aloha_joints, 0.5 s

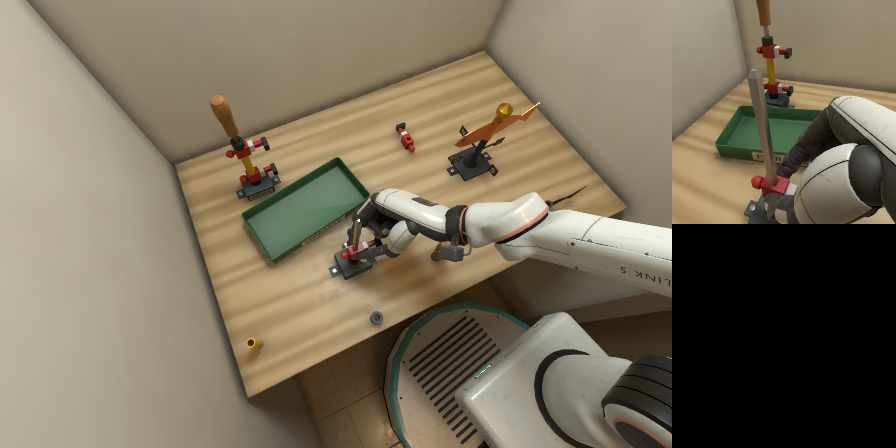R joints -4 -6 143 93 27 -75, 523 186 97, 7 61 -79, 100 -9 2, 4, tips 22 49 176, 23 85 178, 9 64 89, -14 61 79, -31 59 72. Torso joints 412. Base. Camera 376 336 711, 32 -21 -92, -57 -82 -1
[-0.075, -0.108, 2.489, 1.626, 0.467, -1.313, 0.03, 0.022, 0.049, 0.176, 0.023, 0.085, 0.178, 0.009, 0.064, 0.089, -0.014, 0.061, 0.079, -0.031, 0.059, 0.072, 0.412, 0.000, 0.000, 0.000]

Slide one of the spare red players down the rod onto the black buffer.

[-0.077, -0.039, 2.510, 1.830, 0.492, -1.545, 0.00, 0.024, 0.062, 0.172, 0.024, 0.072, 0.174, 0.009, 0.064, 0.089, -0.014, 0.061, 0.079, -0.030, 0.059, 0.073, 0.413, 0.000, 0.000, 0.000]
